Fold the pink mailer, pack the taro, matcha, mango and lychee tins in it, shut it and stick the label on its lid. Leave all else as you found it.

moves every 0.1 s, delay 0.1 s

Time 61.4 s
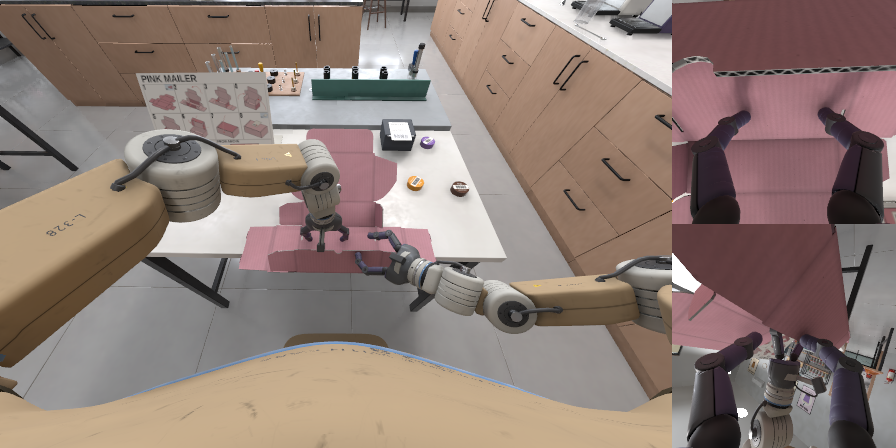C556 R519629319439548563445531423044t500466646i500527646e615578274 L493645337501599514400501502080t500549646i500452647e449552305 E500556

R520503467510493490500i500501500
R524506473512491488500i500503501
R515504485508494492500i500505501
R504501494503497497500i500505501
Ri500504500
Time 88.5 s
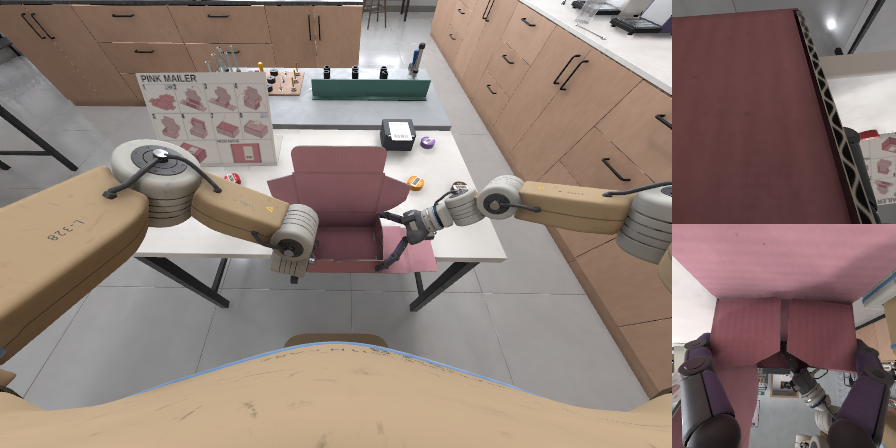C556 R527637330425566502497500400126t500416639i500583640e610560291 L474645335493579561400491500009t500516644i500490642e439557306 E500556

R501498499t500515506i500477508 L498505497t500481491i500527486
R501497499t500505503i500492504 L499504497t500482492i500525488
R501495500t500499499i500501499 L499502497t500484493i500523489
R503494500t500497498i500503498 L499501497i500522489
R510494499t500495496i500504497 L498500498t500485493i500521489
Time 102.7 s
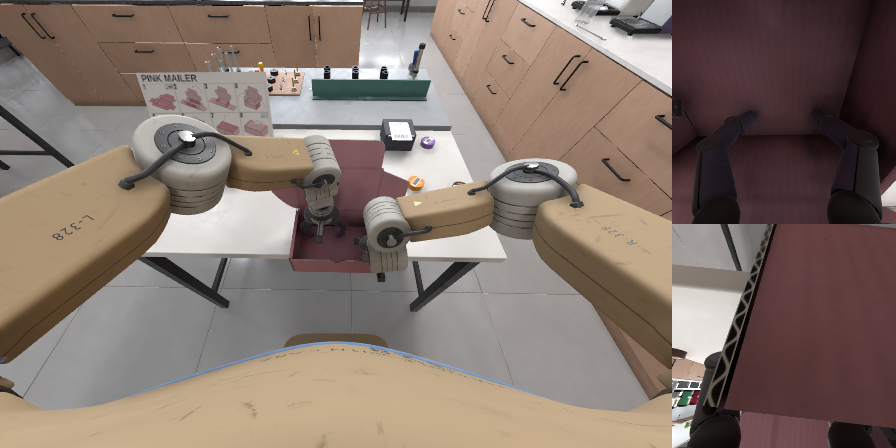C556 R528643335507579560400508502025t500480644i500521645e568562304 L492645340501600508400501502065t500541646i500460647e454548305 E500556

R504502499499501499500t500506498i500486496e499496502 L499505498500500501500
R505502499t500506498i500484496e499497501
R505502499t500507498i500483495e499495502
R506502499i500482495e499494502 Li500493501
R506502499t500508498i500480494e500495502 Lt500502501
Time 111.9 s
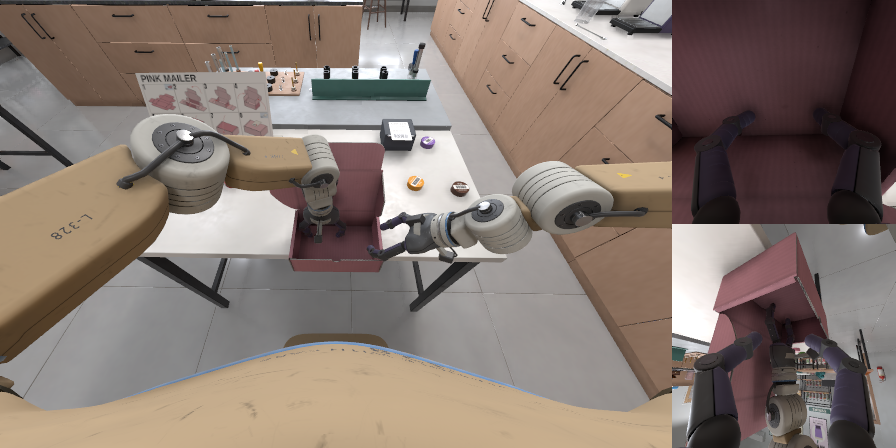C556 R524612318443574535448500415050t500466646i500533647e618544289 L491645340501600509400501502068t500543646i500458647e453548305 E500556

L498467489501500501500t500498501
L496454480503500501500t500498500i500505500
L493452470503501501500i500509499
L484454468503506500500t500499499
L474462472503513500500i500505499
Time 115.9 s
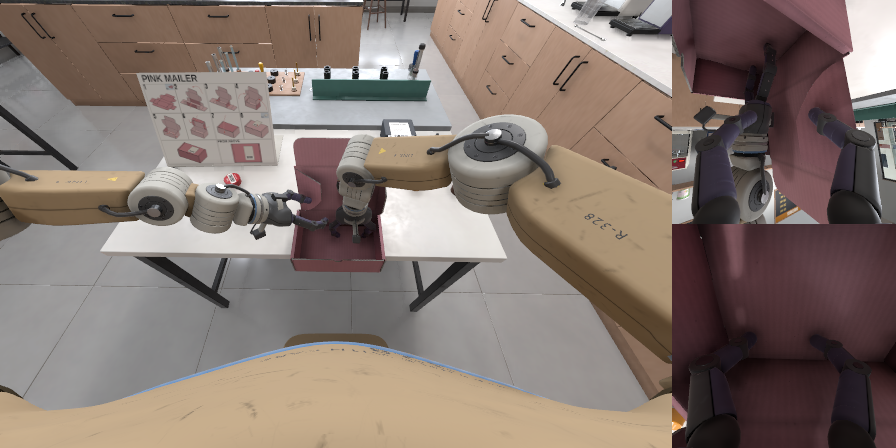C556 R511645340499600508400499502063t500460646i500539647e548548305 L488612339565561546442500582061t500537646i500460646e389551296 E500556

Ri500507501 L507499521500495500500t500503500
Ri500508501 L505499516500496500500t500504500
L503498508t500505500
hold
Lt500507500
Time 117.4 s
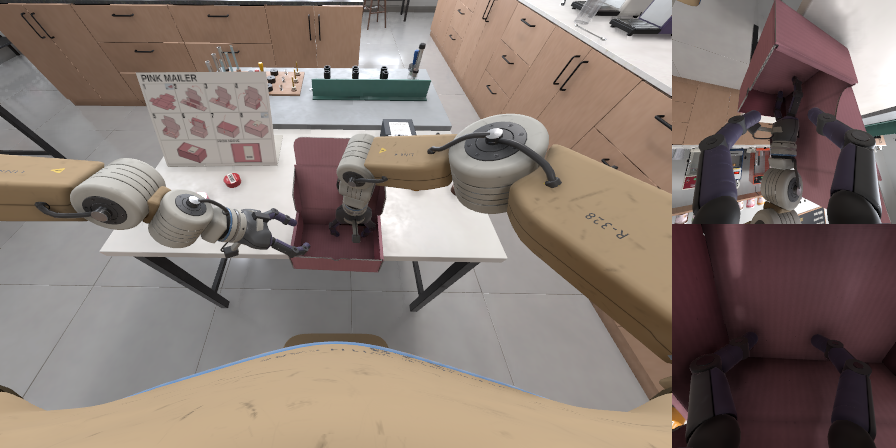C556 R511645340499600509400499503063t500461646i500540647e548548304 L478612320559574533452500588054t500536646i500465646e383542293 E500556

Lt500495499i500506499
Rt500497500 Lt500503501i500495501
Lt500506501
hold
R502501495t500491500i500513500
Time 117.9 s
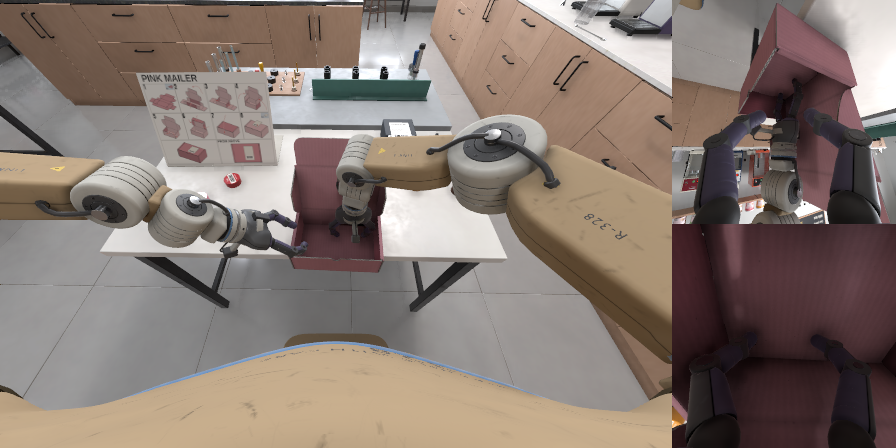C556 R511645340499600509400499502063t500460646i500540647e548548304 L478612319559574532452500588046t500533646i500469646e384542293 E500556

R502485493t500489500i500515500
R502466488501500499500t500494500i500513500
R503453478503502499500t500500499i500500499
R506451469503500499500t500503500i500494500e524465506 Le499500500
R514456468503495500500e528466504 L501499498
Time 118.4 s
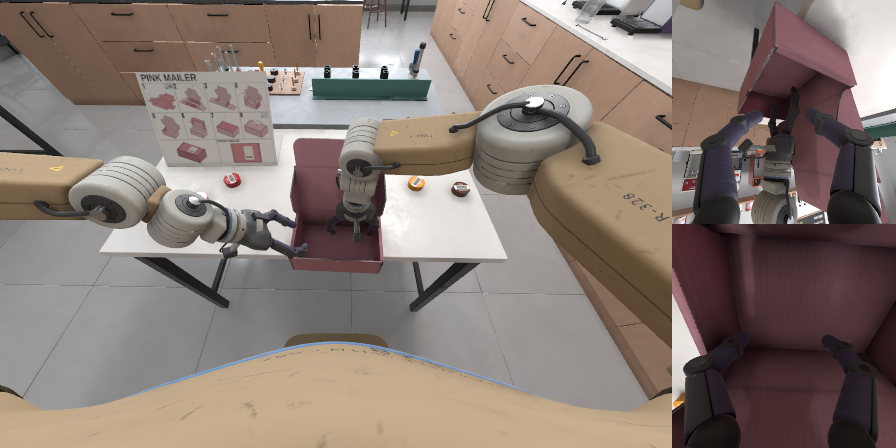C556 R511633334500599511400500504085t500451646i500553647e555539306 L478612319559574532452500588050t500534646i500467646e384541293 E500556

R525463471503488500500i500496500e534465501
R540470476503478500500e548467498
R548479480501475500500e554474494 L503500497497497502500t500509500i500491500
R546488489e547487493 L508503492489486507500t500515500i500485500
R539496496498499499500 L511507488482476511500
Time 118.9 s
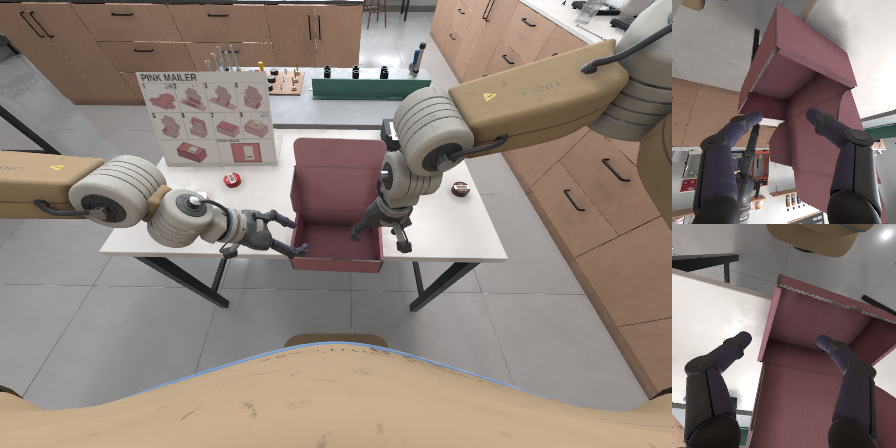C556 R527615321495598517403500476077t500453646i500546647e577521306 L478612319557575532450501587054t500536646i500465647e385540294 E500556

R536499498497504499500 L511508488479472513500
R533501494497506499500 L510508488479471514500
R529501489498510499500 L510508488479471515500
R526502483498514499500 L510508487478471515500
R522503478498517500500 L510508487478472514500
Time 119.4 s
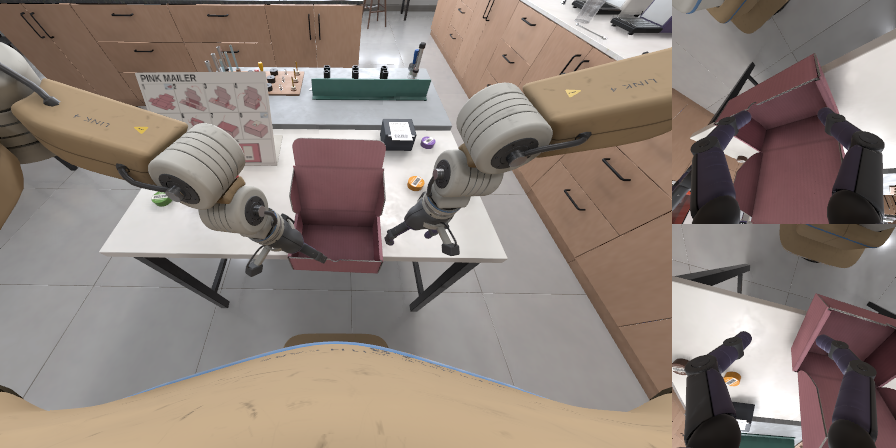C556 R545615318497599513401500483077t500453646i500546647e593521302 L482618312524595520414511550079t500548646i500452646e418529308 E500556

R519504475498519500500 L510511488480474513500
R519504473498520500500 L510520491485479510500
R516503475498517499500e509500496 L510530494492485506500e530521498
R508501485499509499500 L511539498499493503500
L510539503503499500500
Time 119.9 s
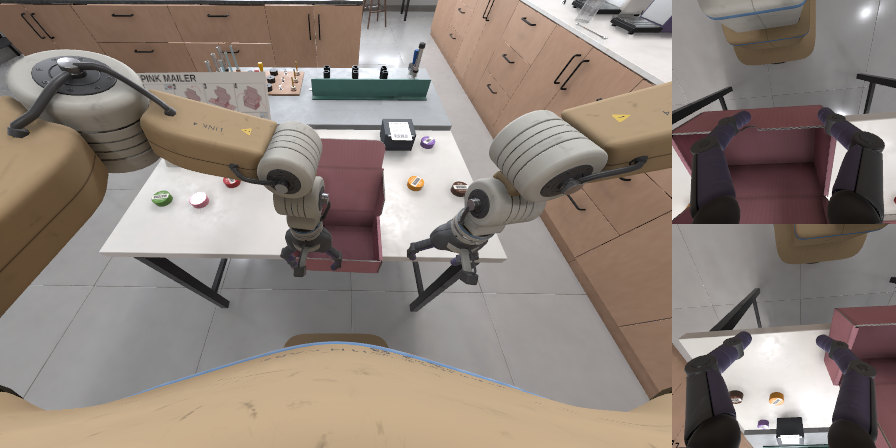C556 R556617305501599510401499517077t500453646i500546647e601523299 L487628307500600494400501507079t500548646i500452646e439535308 E500556

L506524510506500499500
L502509518508500499500
R499499499500500500500 L500501525509500499500
L500499531511500499500
L500499534513500499500
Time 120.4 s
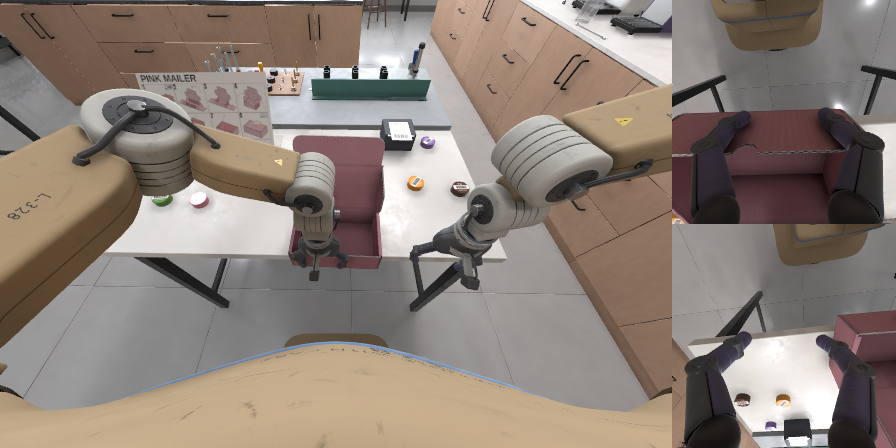C556 R557618304502599510402500519077t500453646i500546647e601523299 L491639315500600504400500505079t500548646i500452646e445542307 E500556

R499498499 L500499534514499500500
L500499536514499500500
L500499535513499499500e505500499
L500499534513499499500e506501498
L501498536514500499500e505505498
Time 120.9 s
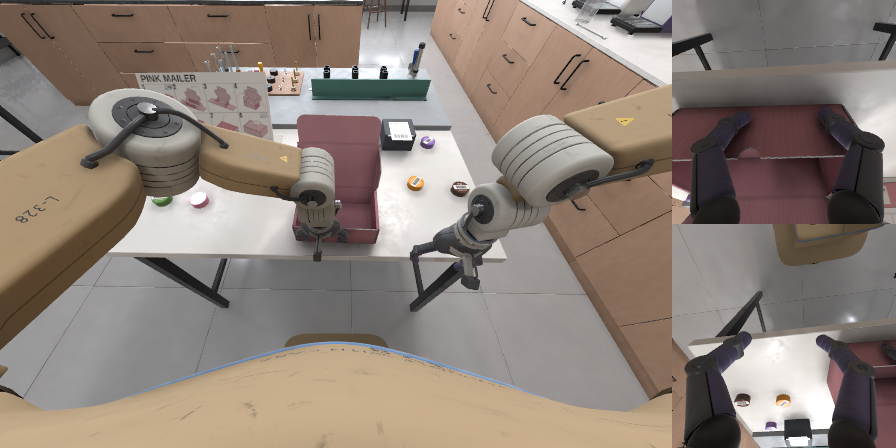C556 R557617304502599510402500519077t500453646i500546647e601522299 L491640335501596527400500504080t500548646i500452646e447542307 E500556

L501499535514500499500e503512498
L499498524511499499500t500497500i500503500e498511500
L496488495502500500500t500493500i500509500e491496503
L488479473494503501500t500499500i500501500e481482506
L474474477489511502500
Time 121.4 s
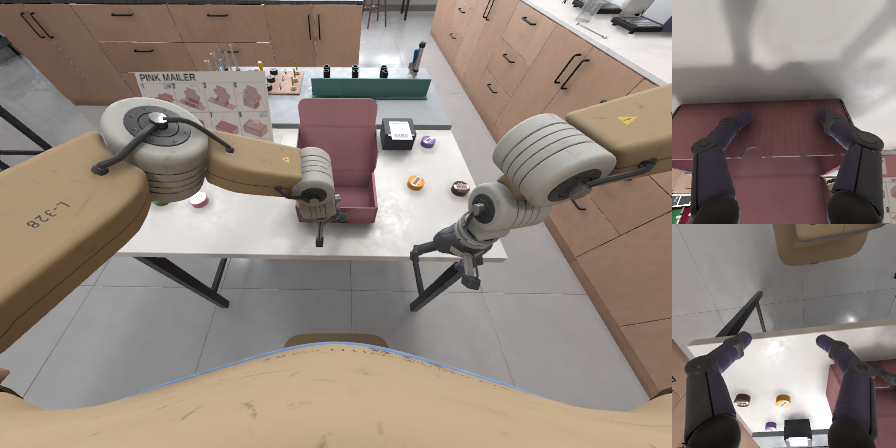C556 R557617304502599510402500519077t500453646i500546647e601522298 L491637347501590543400500503073t500545646i500455646e447543306 E500556

L461473489487519503500i500497500
L454471496486523504500t500501500
L452470498485523504500
L453471499485522504500
L459475498487520503500
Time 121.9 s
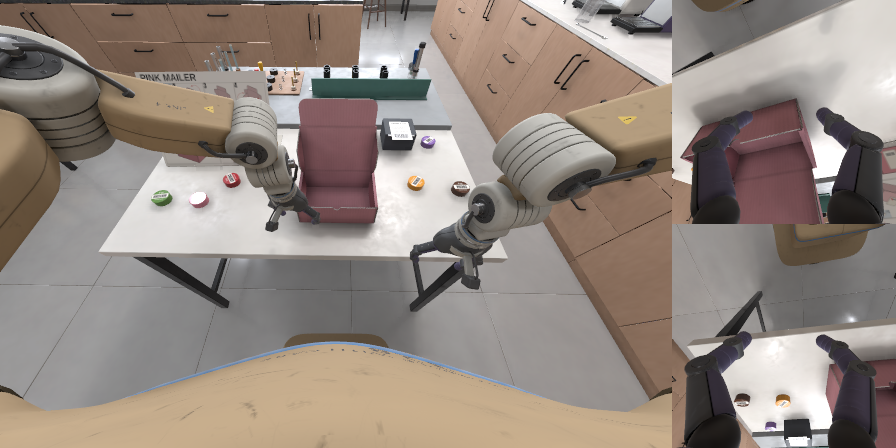C556 R557617304502599510402500519077t500453646i500546647e602522299 L472623342506597522406498535075t500547646i500454646e424528308 E500556

L476484498492512502500
hold
hold
hold
hold
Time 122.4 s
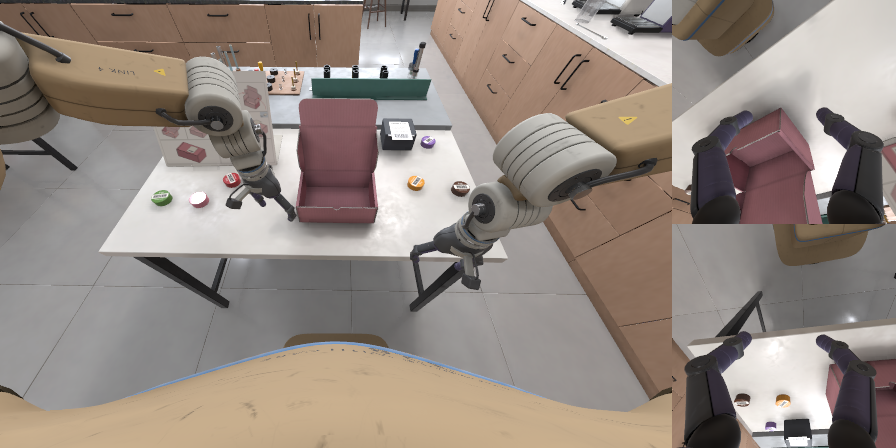C556 R557617304502599510402500519077t500453646i500546647e602522299 L461617341506599509415500552075t500547646i500455646e417523307 E500556

L499499498
L498499498
hold
hold
hold
B503497504
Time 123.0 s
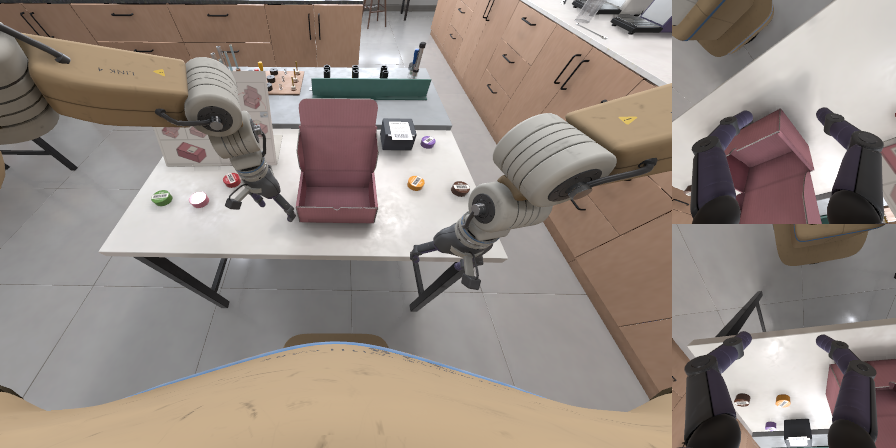C556 R557617304502599510402500519077t500453646i500546647e602522299 L461617341505599509415500552075t500547646i500455646e417523307 E500556

B510492513
B518485525
B525478536
B532473544
B536470549
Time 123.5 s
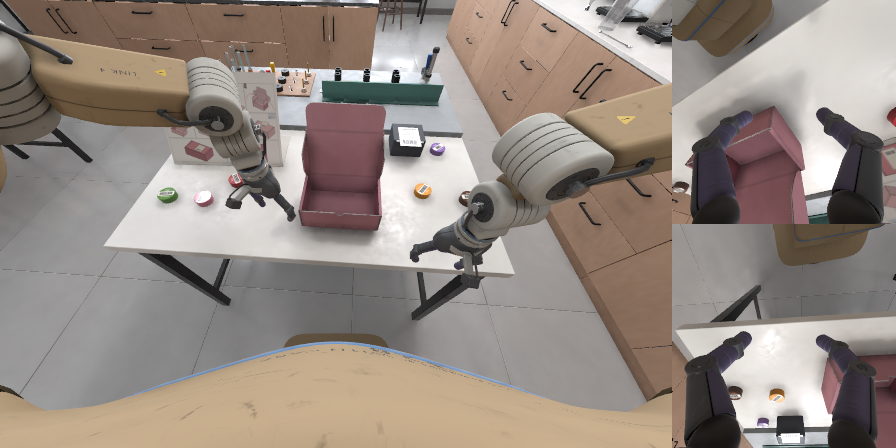C556 R557617305502599510402500519077t500453646i500546647e602522299 L461617342506599509415500552075t500547646i500455646e418523308 E500556

B539468553
B538469552
B536471548
B533473544
B525479535
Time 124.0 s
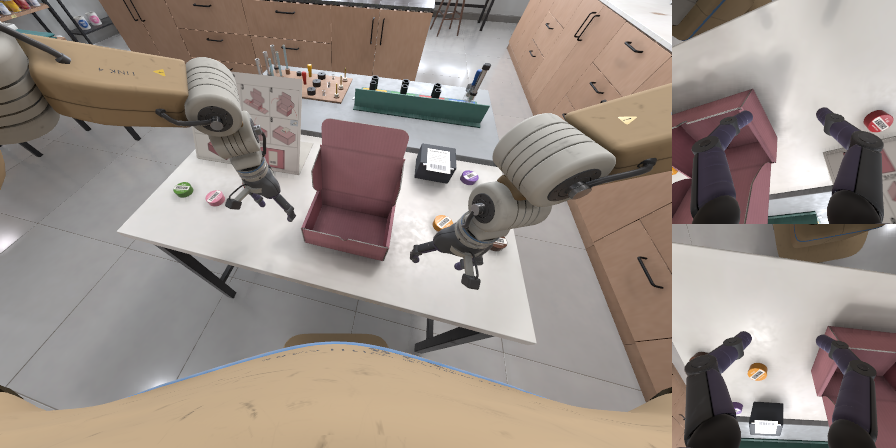C556 R557617304502599510402500519077t500453646i500546647e601522299 L461617341505599509414500552075t500547646i500455646e417523307 E500556

B518484525
B509492513
hold
hold
hold
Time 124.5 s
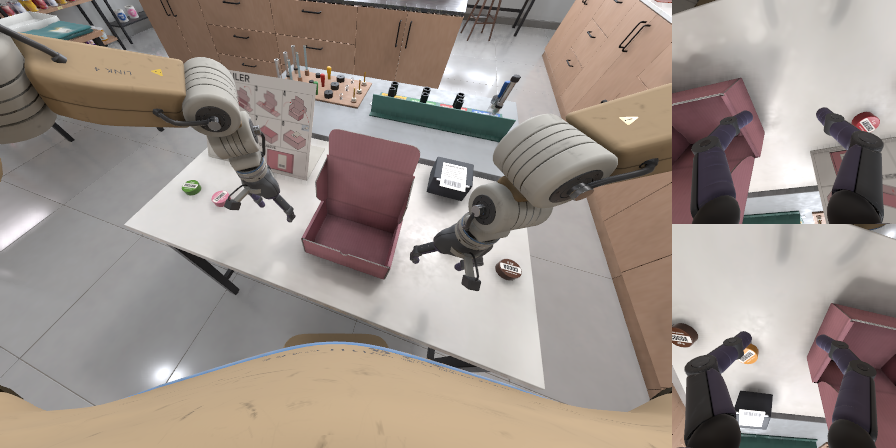C556 R556617303502600510402500519077t500453646i500546647e601522298 L461617341505599509415500552075t500547646i500455646e416523306 E500556

hold
hold
hold
hold
R518499515504500499500 L492498484500493500500
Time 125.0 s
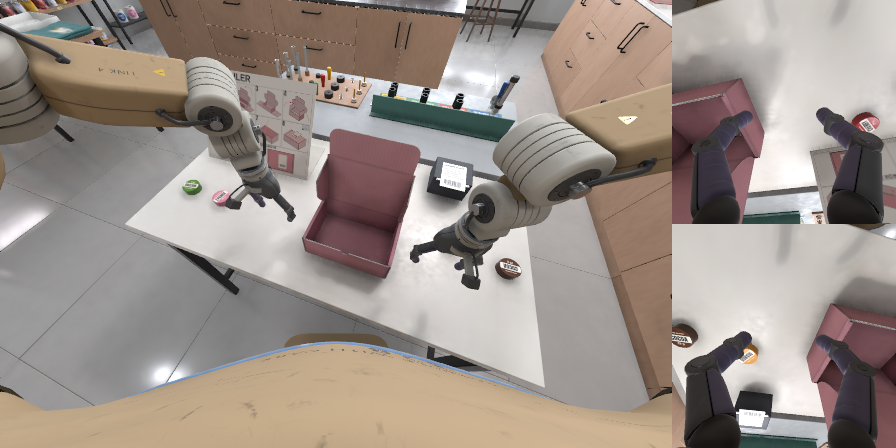C556 R557617304502600510402500519077t500453646i500546647e602522298 L461617341505599509415500552075t500547646i500455646e417523307 E500556

R536501531508499499500 L484499470500487500500
R544501536510499499500 L481499465500484500500
R545501537511499498500 L481499465500484500500
R544501537510499498500 L482499466500484500500
R544501536510499498500e525506477 L483499469500486500500
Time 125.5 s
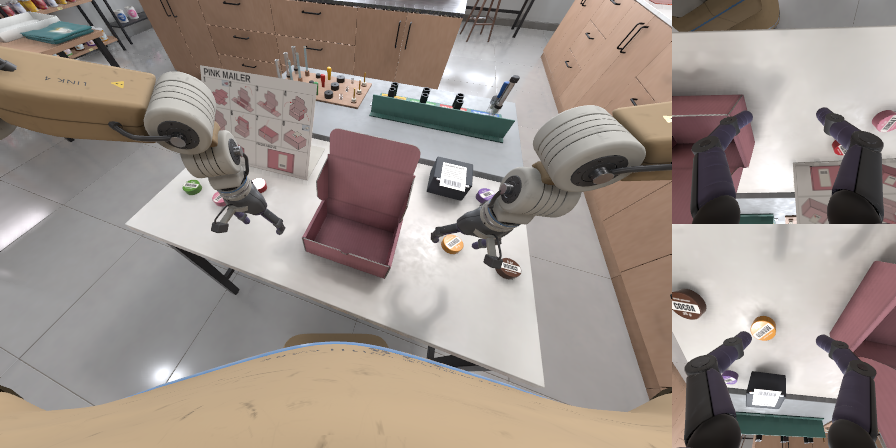C556 R574618319503597523402499518077t500453646i500546647e617525289 L453617328503599510405500532075t500547646i500455646e406523304 E500556

R543501536511499498500 L489499481499491500500
R544501538511499498500 L496499492
R544501537510499498500
R544501537511499498500
R544501537511499498500 L499499499
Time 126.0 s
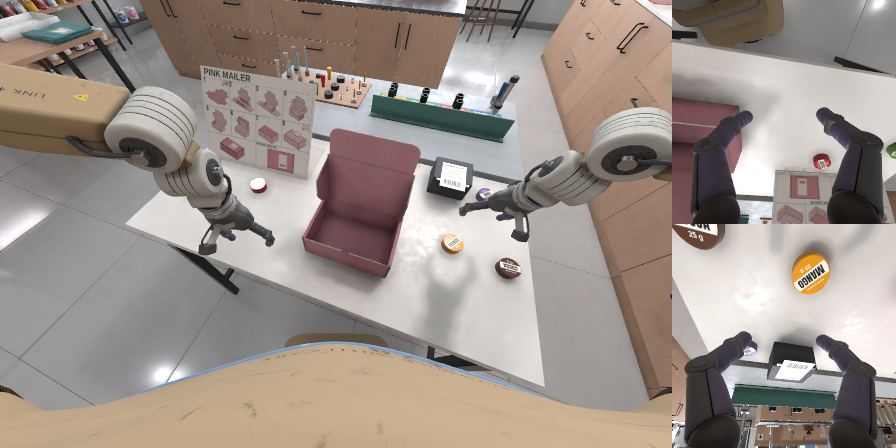C556 R598619340505592539401499516077t500453646i500546647e628530278 L449617319502599510402500518075t500547646i500455646e400523302 E500556

R544500537511499498500
R543500538511499498500e500507499
R539501536511499498500
R529505534508499498500
R516509528504499499500
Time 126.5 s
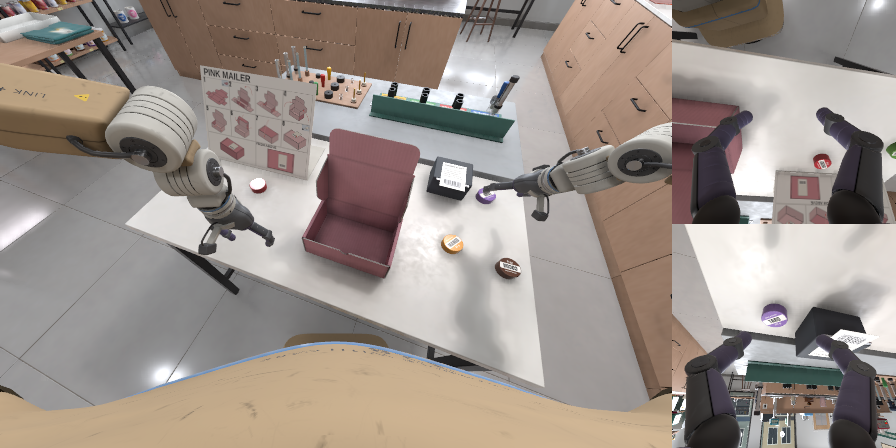C556 R622621361507583555401500514077t500453646i500546647e630535275 L448617319502599510402500518075t500547646i500455646e400523302 E500556

R506506518
R500501506502500500500
hold
hold
hold
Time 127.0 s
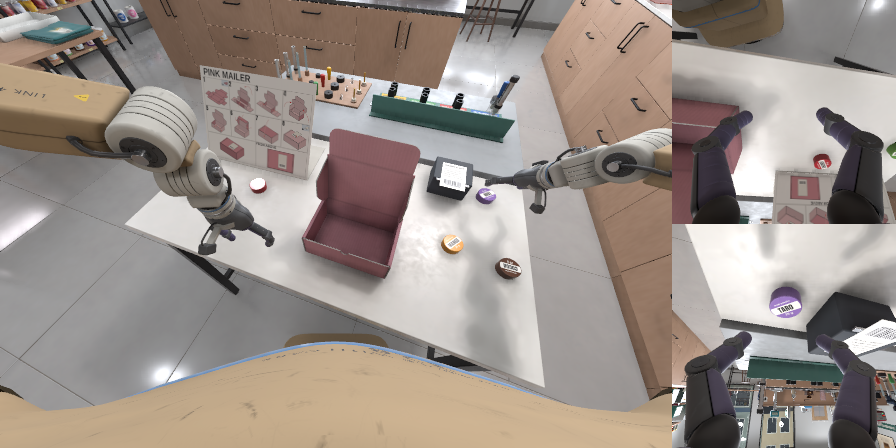C556 R627624369507581558401500513077t500453646i500546647e627538279 L448617319502599510402500518075t500547646i500455646e400523302 E500556

hold
hold
R498497499 L499499500
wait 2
L499499498
hold
R499507502
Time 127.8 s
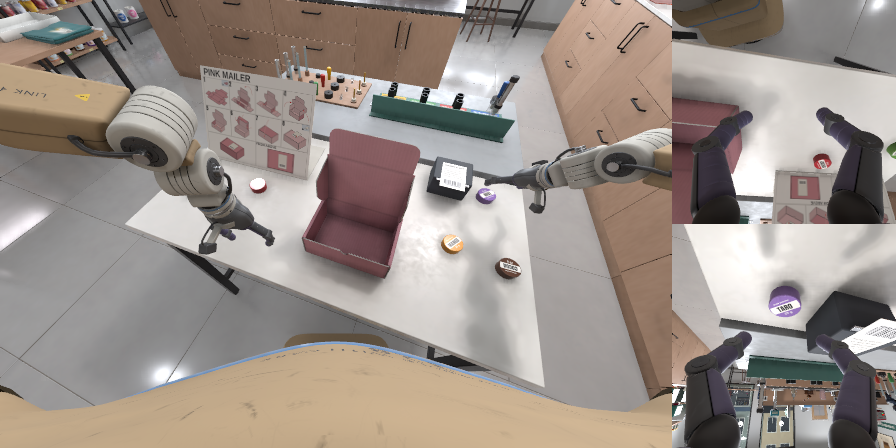C556 R627624369507581558401500513077t500453646i500546647e627538279 L448617320502599510402500518075t500547646i500455646e400523302 E500556

R499523508
R499532512t500502500i500496500
R499532512
R500527509t500502500
R500524507t500499500
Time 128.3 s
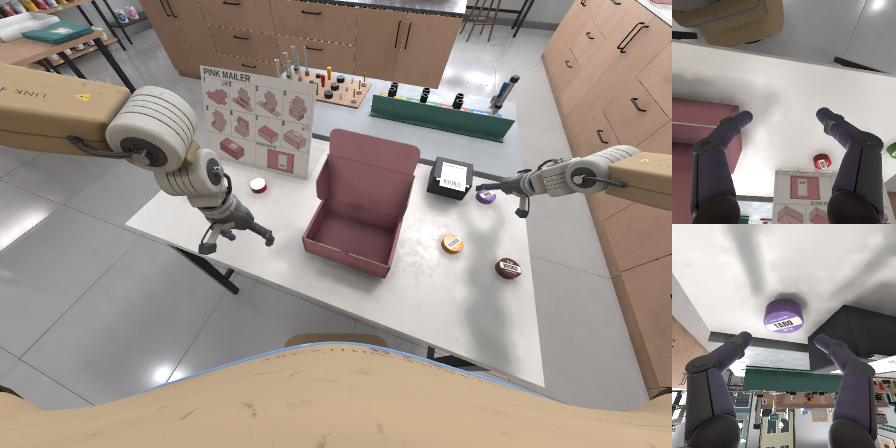C556 R627636374507581558401499513073t500455646i500544647e620547286 L448617320502599510402500518075t500547646i500455646e400523302 E500556

R500517504t500504500i500492500
R499506501i500495500
Rt500512500i500488500
Rt500512500i500488500
Rt500512500i500488500
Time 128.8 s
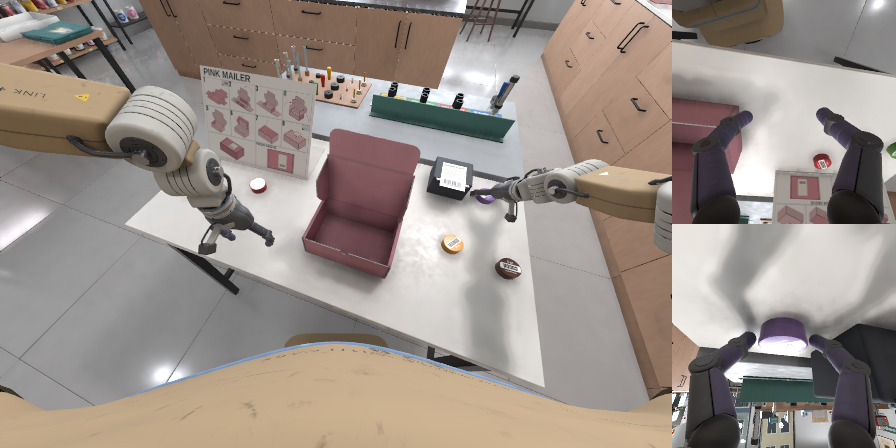C556 R627644376507581558401499513059t500461646i500536647e614555289 L448617319502599510402500518075t500547646i500455646e400523302 E500556

Rt500501499i500497499
Rt500505499i500491498
Rt500509498i500484496
Rt500512498i500483496
Rt500513497i500482495
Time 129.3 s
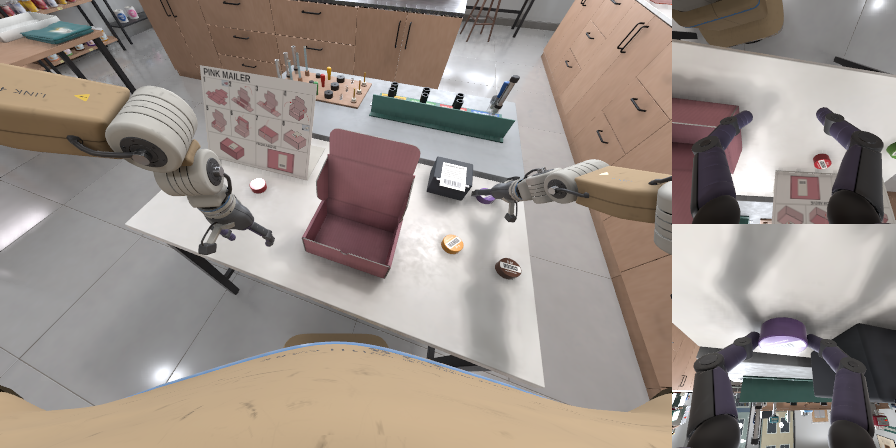C556 R627644376507581558401500513050t500465646i500532647e614555289 L448617319502599510402500518075t500547646i500455646e400523302 E500556

hold
hold
R499485496
R498462492e518469492
R498445489e523459487
R498440488e520461486
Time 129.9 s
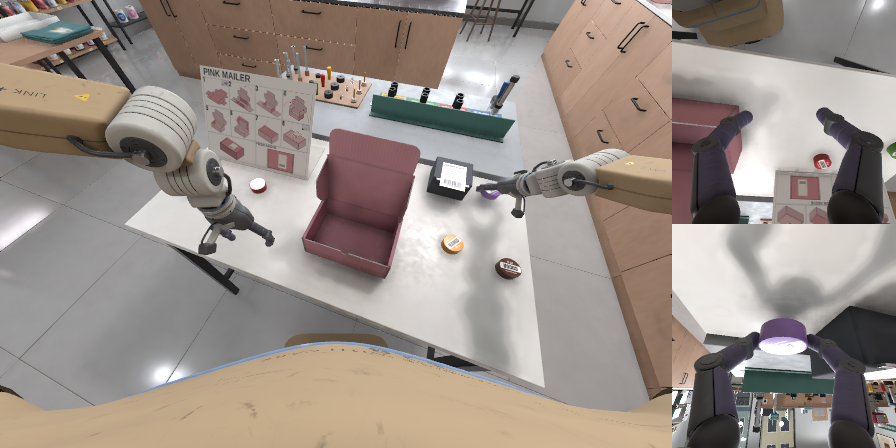C556 R627634375508581559401500513048t500466646i500531646e619548287 L448617319502599510402500518075t500547646i500455646e400523302 E500556

R498454491
R498477495
hold
hold
hold
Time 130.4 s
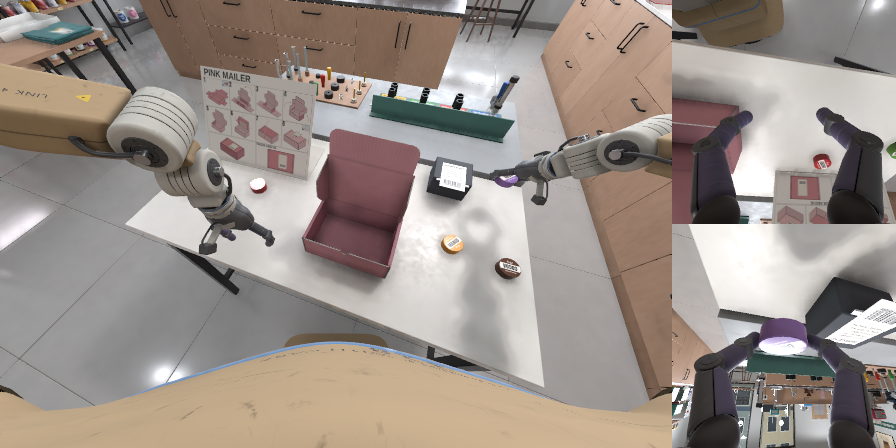C556 R626620372507581559401500513048t500466646i500531646e625536281 L448617320502599510402500518075t500547646i500455646e400524302 E500556

hold
hold
R500497498
hold
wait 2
R478496483496502500500
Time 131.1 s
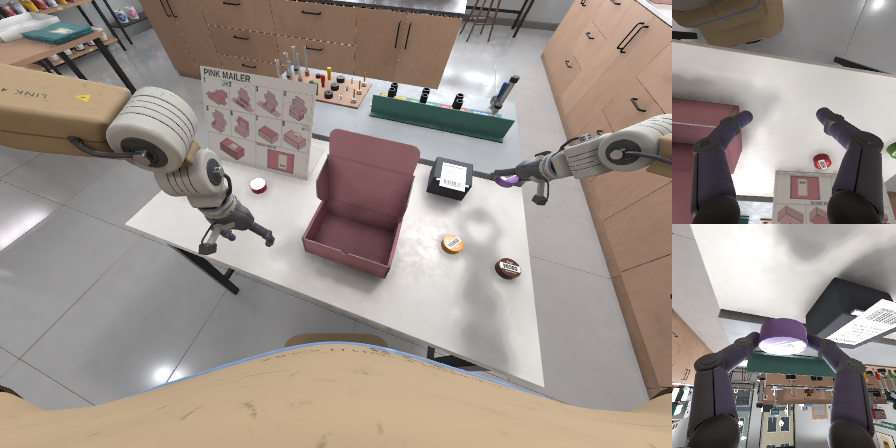C556 R627619372507581558401500513048t500466646i500531646e625536281 L448617320502599510402500518075t500547646i500455646e400523302 E500556

R457495468493504501500
R450494462492504502500
R450495462491504502500e493489506
R450496462491504502500e489488511
R450496463491504502500
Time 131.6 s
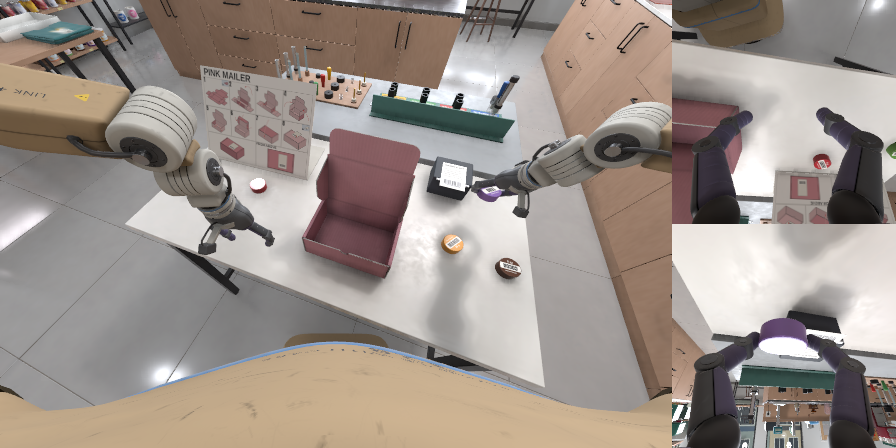C556 R604618355508588547402499520048t500466646i500531646e626532280 L448617320502599510402500518075t500547646i500455646e400523302 E500556

R450496463490504503500
R450495462490504503500
R450495461490504502500
R449496461490504502500e468491525
R450496463491504502500e465490524
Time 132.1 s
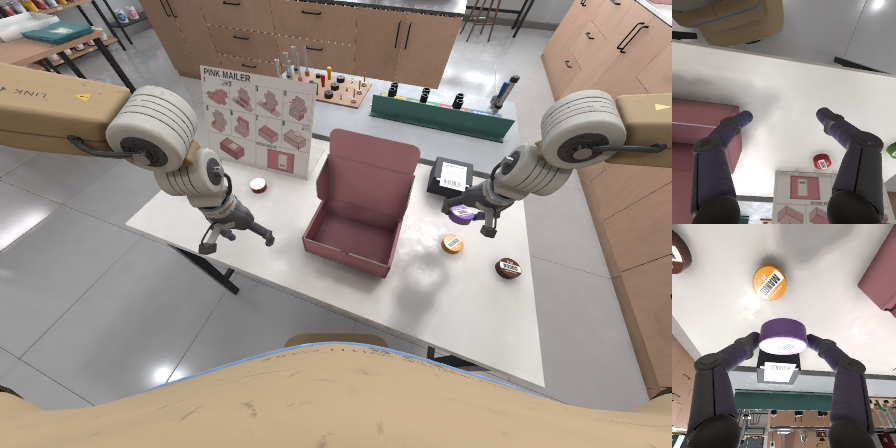C556 R578617335507595532404498527048t500466646i500531646e617527289 L448617320502599510402500518075t500547646i500455646e401523302 E500556

R450496462491503502500e460488523
R451496462490503502500e458484520
R450496462490504502500
R450497467491503502500
R449497477493501501500e450490512
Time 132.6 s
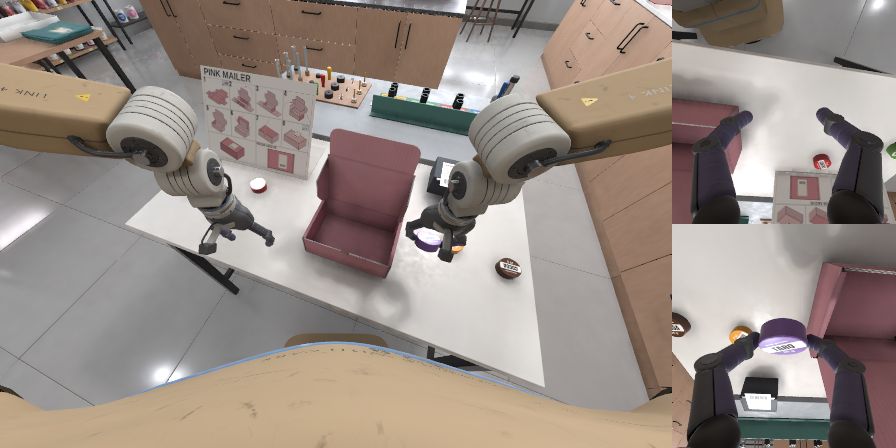C556 R551615316505599516406500534048t500466646i500531646e596521301 L449617320502599510402500518075t500547646i500455646e401523302 E500556

R447499495497496499500e442489509
R447500513501490498500
R447502522502487497500
R455505525502487497500
R475515528503487499500
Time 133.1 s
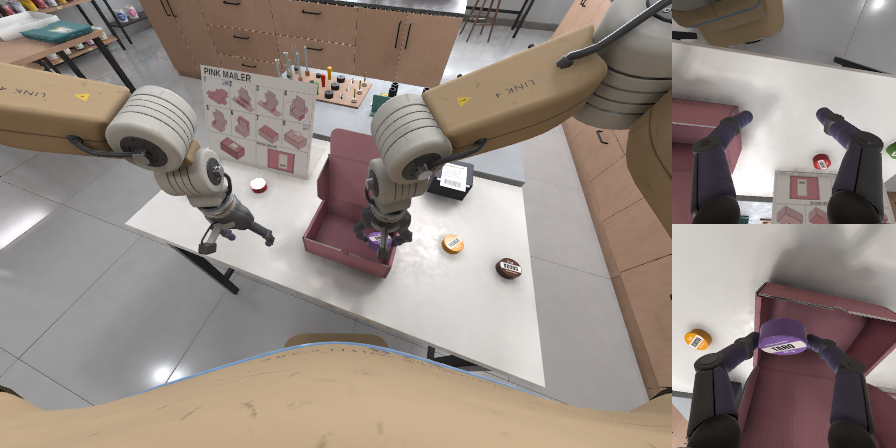C556 R523616319508599514402505520048t500466646i500531646e566519306 L449617320502599510402500518075t500547646i500454646e401523302 E500556

R497527530503486500500
R511534532502485501500
R516535531502486501500
R514532524502490501500
R510527515502494500500
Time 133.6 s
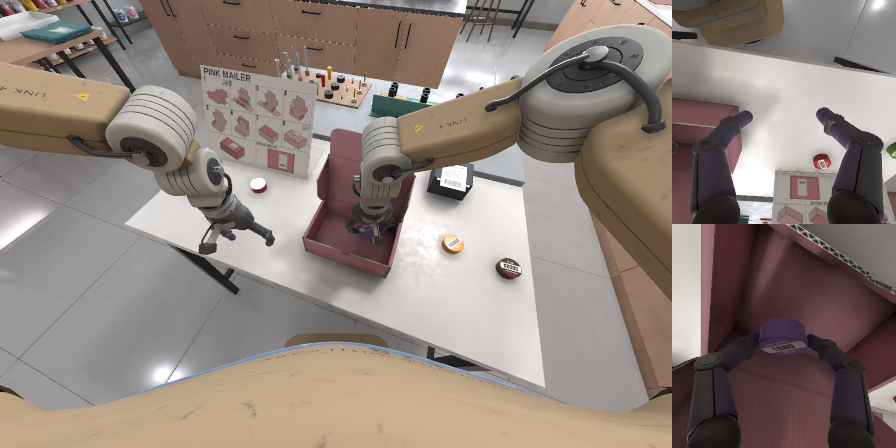C556 R522632336504598518400505495048t500466646i500531646e560530307 L449617319502599510402500518075t500547646i500455646e401523302 E500556

R506524508e504527500
R504520503501499501500t500509498i500487497e504523500
R504512501t500503499i500495499e501513500
Rt500499500i500501500
R501499499t500497500i500503500
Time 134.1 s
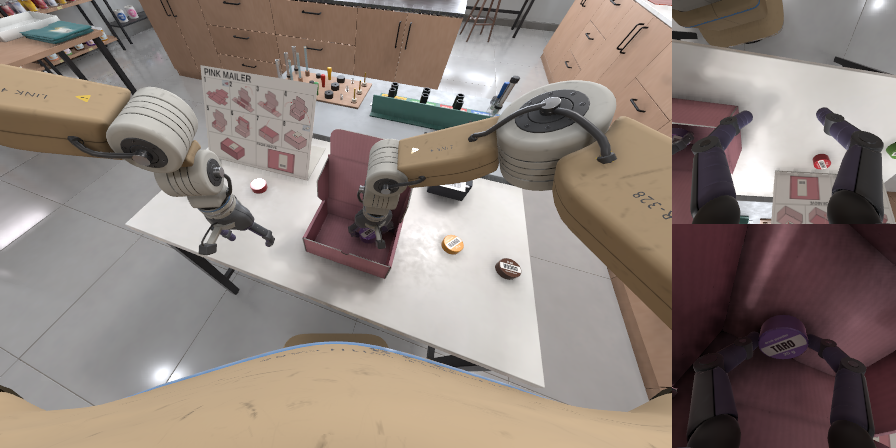C556 R524643339503598519400505491050t500465646i500532647e561541307 L449617319502599510402500518075t500547646i500455646e401524302 E500556

Rt500495500i500505500
Rt500494500i500507500
Rt500497500
Ri500503500
hold
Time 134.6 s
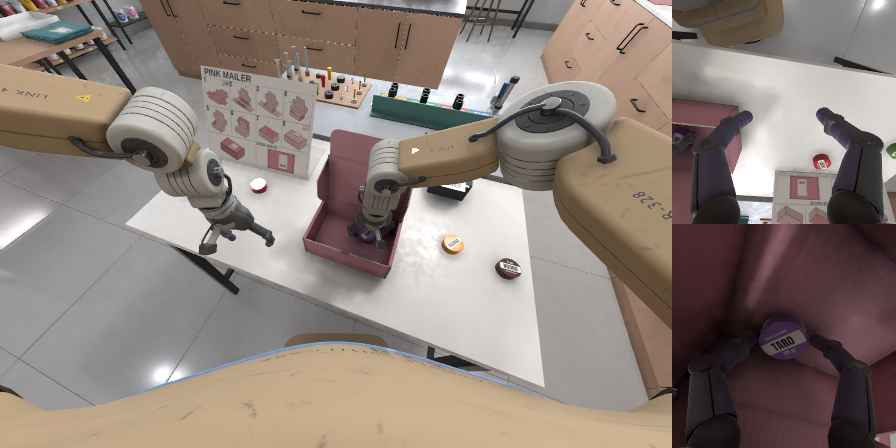C556 R524643339503598519400504492064t500459646i500539647e561541307 L449617319502599510402500518075t500547646i500455646e401524302 E500556

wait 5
R502499499
R502500499
hold
hold
hold
R499480494500503500500
R496462488499507500500
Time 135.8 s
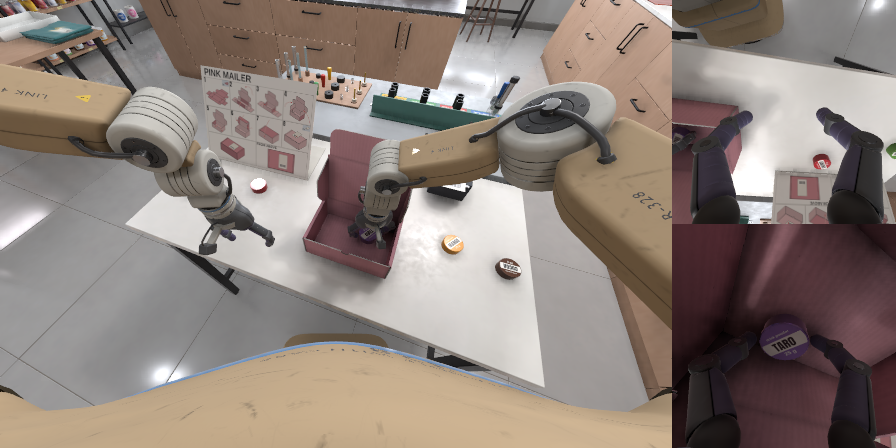C556 R525644340503598519400504492064t500459646i500539647e562541307 L449617319502599510402500518075t500547646i500455646e401524302 E500556

R491455475498516502500
R487458464498525503500t500494500i500506500
R491460461498527503500i500507500e496473497
R501467463497523502500e501468496
R523479466496514502500e518472496
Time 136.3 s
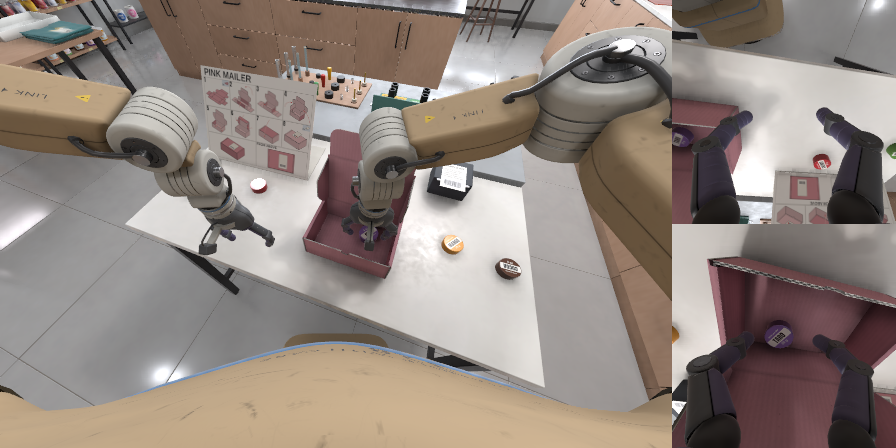C556 R520623326504599516403500524072t500455646i500544647e563528307 L449617319502599510402500518075t500547646i500455646e401523302 E500556

R544489470497506501500i500501500
R553494474497502501500
R552496480497498500500
R540498494498485500500
R529499507499472500500
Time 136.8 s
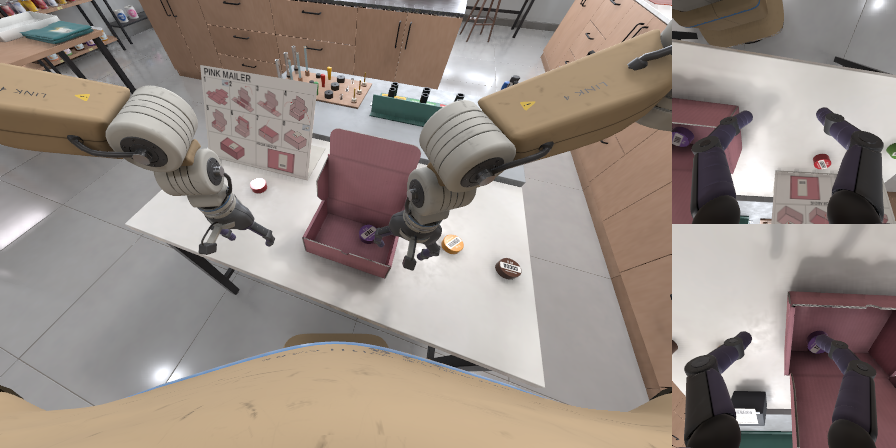C556 R540616311504599511406499535076t500454646i500546647e582519304 L449617320502599510402500518075t500547646i500455646e401523302 E500556

R523500516499466499500
R519500519500467499500
R512499512500479500500
hold
R500499499
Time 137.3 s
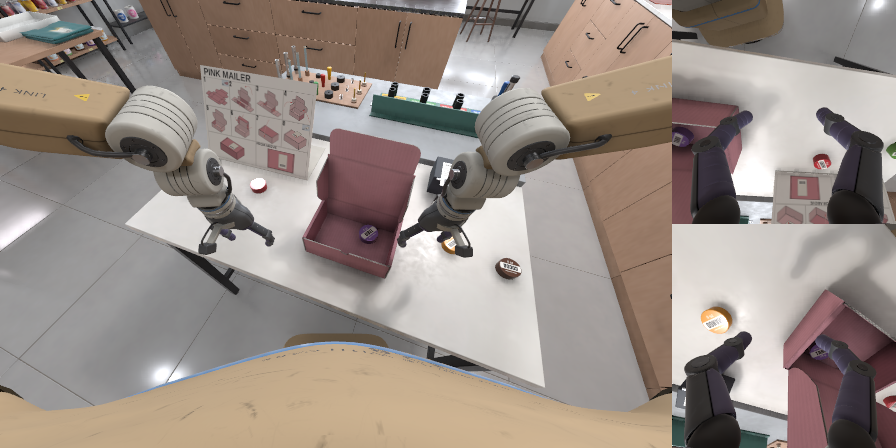C556 R551617318498599510401499485076t500454646i500546647e598520300 L449617320502599510402500518075t500547646i500455646e401523302 E500556

hold
hold
hold
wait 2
R499499499
hold
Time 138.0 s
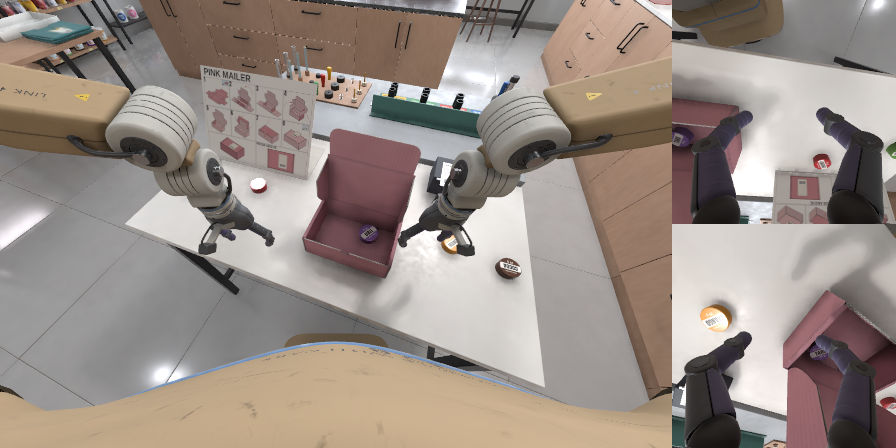C556 R552617318498599510401500484076t500454646i500546647e598520300 L449617320502599510402500518075t500547646i500455646e401523302 E500556

hold
hold
B501502496
B502508484
B504516467
B506523451
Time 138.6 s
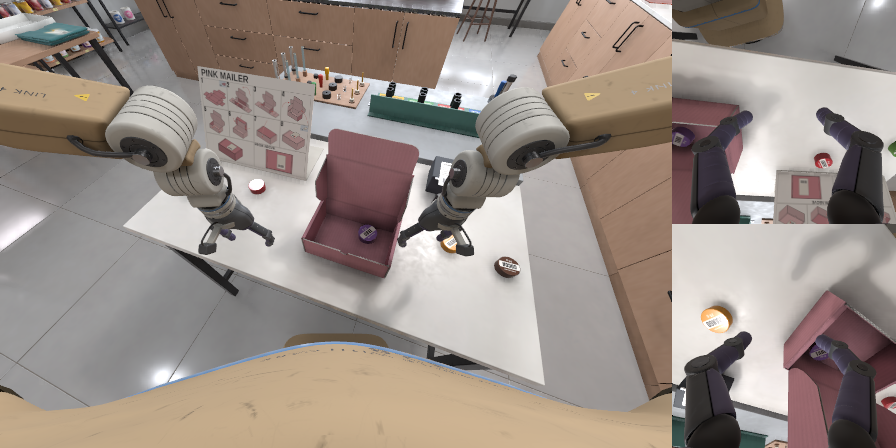C556 R551617318498599510401499484076t500454646i500546647e597520300 L448617320502599510402500518075t500547646i500455646e400523302 E500556

R498498499 B508529440
B509531436
B509531435
B508529440
B507525449
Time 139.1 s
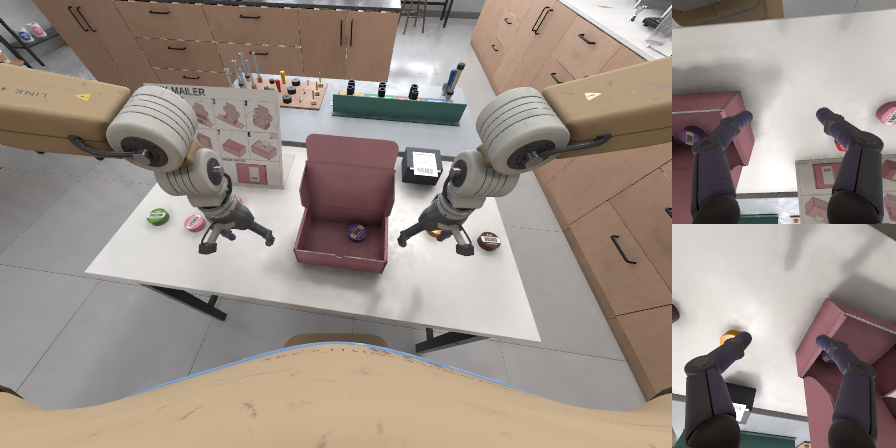C556 R552617318498599510401500484076t500454646i500546647e598520300 L449617320502599510402500518075t500547646i500455646e401523302 E500556

B505517465
B503509480
hold
hold
hold
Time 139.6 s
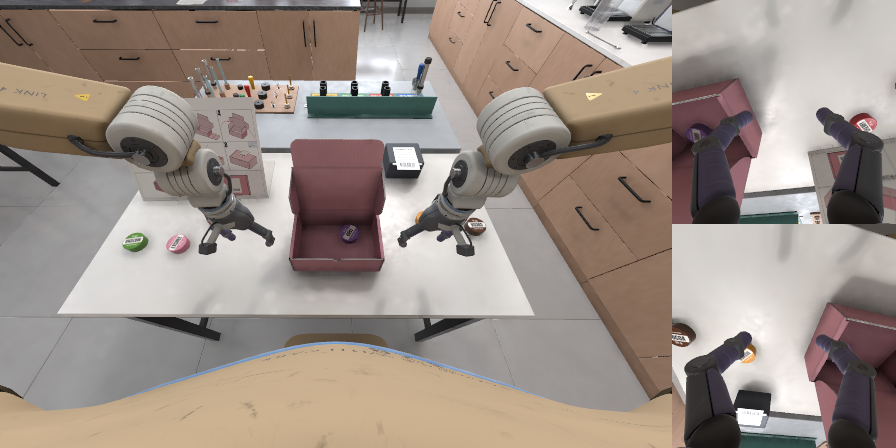C556 R552617318498599510401500484076t500454646i500546647e598520300 L449617319502599510402500518075t500547646i500455646e401523302 E500556

hold
R501499501 L495499500500499500500
R509500513502502500500 L472500502502492500500
R517501526505505500500 L448501504504485501500
R521501531506506500500 L436501504505482501500
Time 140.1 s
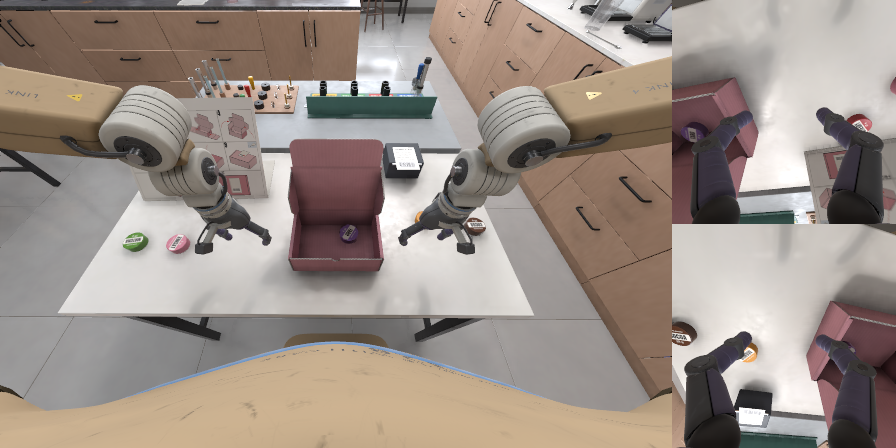C556 R553617321498599511401500485076t500454646i500546647e599520300 L444617320501599511401500513076t500547646i500454646e396524300 E500556

R522501532506506500500 L435501505505481501500
R522501533506506500500 L435501505505481501500e462504466
R522501532506505500500 L436501506506481501500
R520503530506505501500 L436501506506481501500
R517505527505505501500e501507501 L440502506505482501500
